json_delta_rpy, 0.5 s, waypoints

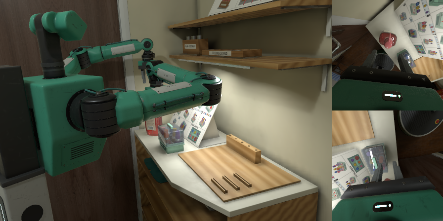R 540 18 1020, 0 0 -100, -90 44 0, 30. L 699 253 1128, 1 -1 -100, 33 -94 1, 64. Base. Camera -316 -936 1347, 67 70 -25, 71 -70 -6

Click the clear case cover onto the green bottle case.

{"done": true}
